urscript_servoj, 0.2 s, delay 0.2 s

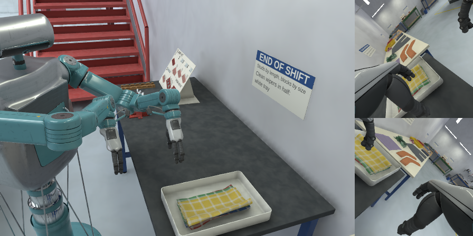R joints 98 -1 -101 102 75 -114 156, 399 -16 172, 1 -1 -100, 57 -82 1, 83, tips 15 -2 125, 21 95 125, 4 95 125. L joints 59 16 -32 78 54 -83 -23, 586 104 173, 0 0 -100, -57 82 0, 83, tips 15 2 124, 21 -96 125, 4 -95 125. Torso joints 338. Base. Camera 819 -760 834, -22 84 -49, 97 26 2
servoj([1.7017, -0.0115, -1.7670, 1.7740, 1.3056, -1.9811, 2.7227]) # right
rq_move(36) # right
set_thumb([0.015, -0.002, 0.125]) # right
set_index([0.021, 0.095, 0.125]) # right
set_middle([0.004, 0.095, 0.125]) # right
servoj([1.0285, 0.2757, -0.5535, 1.3571, 0.9420, -1.4545, -0.3987]) # left
rq_move(35) # left
set_thumb([0.015, 0.002, 0.124]) # left
set_index([0.021, -0.096, 0.125]) # left
set_middle([0.004, -0.095, 0.125]) # left
set_torso([0.338])
set_base([0.000, 0.000, 0.0000])

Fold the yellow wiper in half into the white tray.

servoj([1.7020, -0.0113, -1.7660, 1.7757, 1.3070, -1.9822, 2.7243]) # right
set_middle([0.005, 0.095, 0.125]) # right
servoj([1.0299, 0.2748, -0.5538, 1.3573, 0.9419, -1.4559, -0.3973]) # left
set_middle([0.004, -0.096, 0.125]) # left
set_base([0.001, 0.000, 0.0000])
